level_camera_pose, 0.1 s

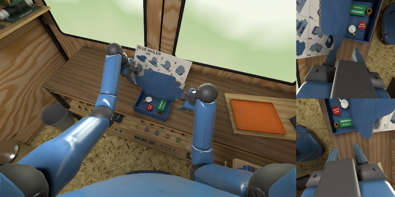R 184 613 382, -16 91 37, 37 -29 88, 50. L -85 612 571, 33 94 12, -36 25 -90, 50. Base. Head 0 56. Camera 860, 0 83 56, 100 0 0
R546653345484591537537471588050 L479653393533594512464525410050 B500500500 E500500

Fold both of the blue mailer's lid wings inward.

R548653358484592535536473589048 L481653402533594512465524410050
